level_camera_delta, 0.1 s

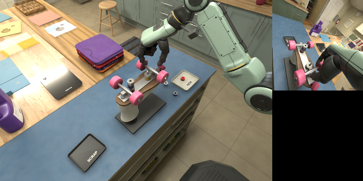R 50 427 506, 0 100 0, -99 0 12, 23, tips 19 27 149, 20 85 150, 8 52 90, -13 48 80. Camera 704, -2 76 64, 100 3 0

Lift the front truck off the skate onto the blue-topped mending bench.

R500521500500499500499t500500500i500499500m499500500r500500500
